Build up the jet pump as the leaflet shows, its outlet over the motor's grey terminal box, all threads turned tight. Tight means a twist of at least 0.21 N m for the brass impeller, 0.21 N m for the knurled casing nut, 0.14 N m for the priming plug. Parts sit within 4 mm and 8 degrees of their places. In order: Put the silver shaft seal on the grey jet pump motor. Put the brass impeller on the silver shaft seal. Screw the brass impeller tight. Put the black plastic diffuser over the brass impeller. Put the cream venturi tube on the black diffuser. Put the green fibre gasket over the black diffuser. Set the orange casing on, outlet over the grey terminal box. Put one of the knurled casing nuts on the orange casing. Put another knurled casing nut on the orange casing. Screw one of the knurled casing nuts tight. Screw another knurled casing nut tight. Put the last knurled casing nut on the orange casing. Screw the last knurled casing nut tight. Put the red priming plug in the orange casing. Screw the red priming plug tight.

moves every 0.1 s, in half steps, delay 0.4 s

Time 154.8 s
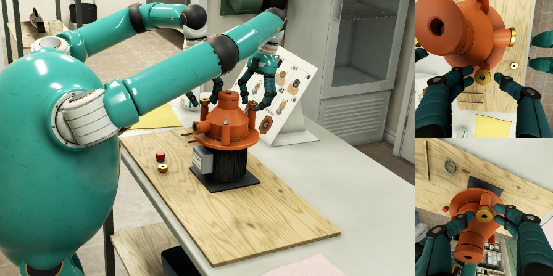C524 R539642630482598492581510442035t500474645i512525647m488526646e510593572 L503644633515598489410509457035t500527646i512474647m488474647e450601698

R502500498520392511500 L502500502481390511500
R502500498520392509500e504502499 L502500502483390511500
R502500498518392509500 L502498502484392513500
R502498500520390509500 L502498500484392513500
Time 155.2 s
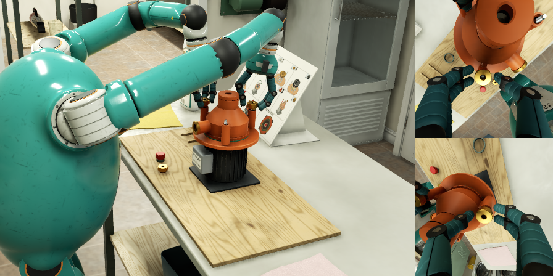C524 R539642630483598492596518521035t500474645i512525647m488525646e511594571 L503644632515598489468494405035t500527646i512474647m488474647e450598698

R502502500520390511500 L500500500483392511500
R502502500520392509500 L500502502483392511500
R500502500518392509500e500504502 L500500502481392511500e491480497
R502500502518390509500 L502500502482390513500
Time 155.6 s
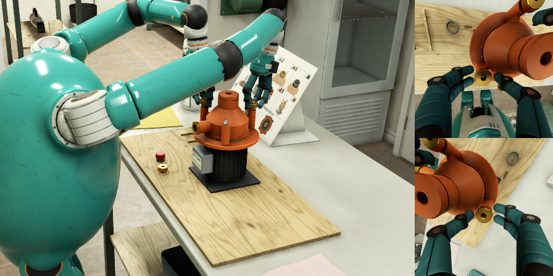C524 R539642629483598492550516585034t500474645i512525647m488525646e512595570 L504644633515598489547483414035t500527646i512474647m488474647e449595698

R500498502520390509500 L500498502482390513500
R500502502520392511500 L500500502484392513500
R502500502520392511500e499502504 L498500502484392513500
R500500502520390509500 L498500502483392511500
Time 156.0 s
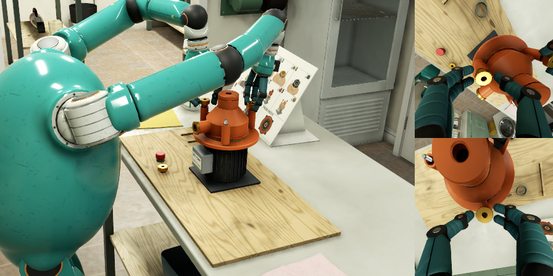C524 R539643629483598492471503596034t500474645i512525647m488525646e513598570 L504644633516598489596482477035t500527646i512474647m488474647e448592697

R500500502520390509500 L498500502481390511500
R500502502518392509500 L498500500481392511500e491478495
R500502502520392509500 L498502500482392513500
R500498502520394509500 L498500500484394513500
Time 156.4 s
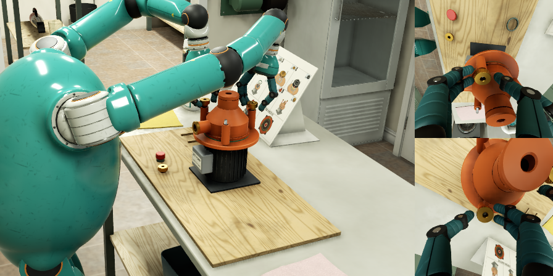C524 R540643630482598492411487545034t500474645i512525647m488525646e513599571 L504644633515598489583493555035t500527646i512474647m488474647e446589697

R500498500515414508500e496498503 L500500500487414510500
R498500500511436506500 L500498500491436507500
R498500500507466503500 L498500500494466503500
L500502500498488500500
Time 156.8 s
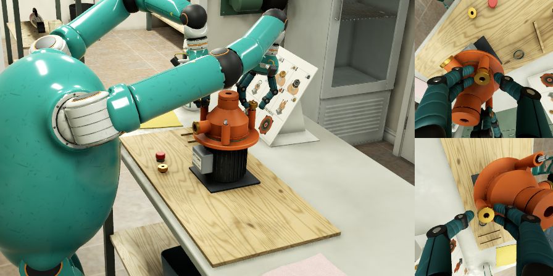C524 R540643630483598492409481464034t500474645i512525647m488525646e513601572 L504644633516598489517509598035t500527646i512474647m488474647e444584696

R502500500500498500500
hold
hold
Rt500504500i500496500m500496500 Lt500495500i500505500m500505500
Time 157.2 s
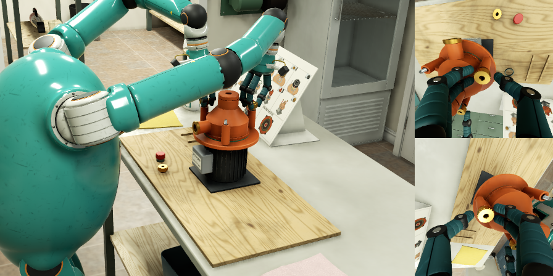C524 R539643630482598492437483425034t500474645i512525647m488525646e512601572 L503644633515598489469515594035t500527646i512474647m488474647e443582695

R498500502500498500500t500505500i500495500m500495500 L500500500498498500500i500506500m500506500
Rt500505500i500495500 Lt500494500i500506500m500506500
R500500500500502500500t500505500i500495500m500495500 L500500500500502500500t500494500i500506500m500506500
R502500500496522499500t500505500i500499500m500495500 L500500500504522497500t500498499i500502499m500502499
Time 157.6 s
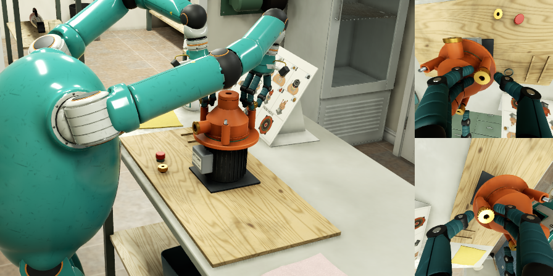C524 R540643630482598492437483424034t500474645i512525647m488525646e512601572 L504644633516598489468515594035t500526646i512474647m488475647e443582695

R502500500491548495500t500501500i500499500m500499500 L500500500509550495500t500495498i500504498m500504498
R500500500487578492500t500503499i500496499m500497499 L500500500513578492500t500492496i500507497m500506497
R502500498482598491500t500507497i500493497m500494497e501492494 L500500500515598490500t500491497m500507498
R500500498480608491500m500493497 L502500500517608489500t500491497i500508498
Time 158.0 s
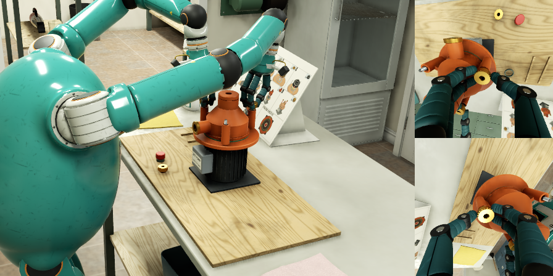C524 R539643630482598492436482425024t500480645i512521647m488521647e512601572 L504644633516598489470516594023t500520646i512480647m488481647e443582695

R500500500480610491500t500505498i500495498m500495498 L502500500518610487500i500507498
R500500500480608491500t500505498m500495499 L500500500518608487500e506512501
R500498500480608489500t500506498i500495499 L500500500518608487500
R500498500480610489500t500507497i500494498m500495499e499488494 L502500500518610487500
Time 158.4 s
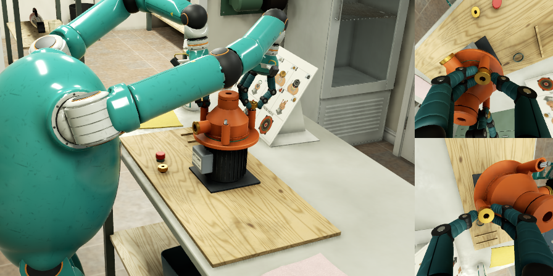C524 R540643630483598492405481477021t500481645i512520646m488520646e513600572 L504644633515598488530507595021t500519645i512481646m488482646e445585696

R500500500482610491500t500508497 L502500500518610487500
R498500500480610491500i500494498 L500500500519608489500
R498500500480608491500 L500500500518608487500
R498500500480608489500e496488501 L500502500516610487500e502512502
